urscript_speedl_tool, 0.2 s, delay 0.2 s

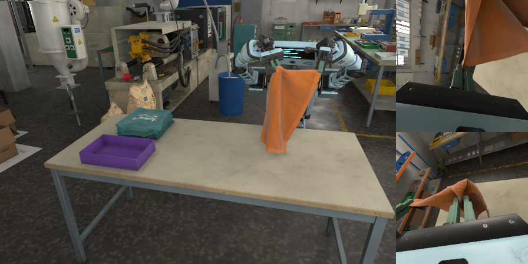R 388 329 1398, 16 53 -84, -97 22 -5, 10. L 578 333 1350, -38 46 -80, 12 89 45, 3. Base. Camera 788, -1 43 90, 100 3 0

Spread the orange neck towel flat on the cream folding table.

speedl(in_tool([0.000, 0.000, 0.000, 0.00, 0.00, 0.00]), a=5) # right
rq_move(240) # right
speedl(in_tool([0.000, 0.000, 0.000, 0.00, 0.00, 0.00]), a=5) # left
rq_move(254) # left
set_base([0.000, 0.000, 0.00])
